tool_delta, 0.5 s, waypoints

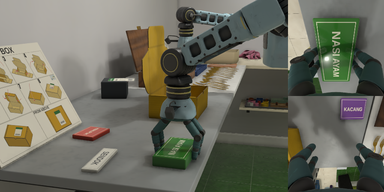R 179 205 1692, 1 100 7, 25 -7 97, 98, tips 19 -57 131, 19 57 131, -19 57 131, -19 -57 131. L 82 321 941, 0 100 0, -94 0 34, 75, tips 19 45 131, 19 -45 131, -19 -45 131, -19 46 131. Base. Camera 1139, 0 19 98, 100 1 0

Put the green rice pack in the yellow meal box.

R500500500500500498501t500500500i500500500m500500500r500499500 L500500453500500498485t500488499i500519499m500520499r500481499 B500500500
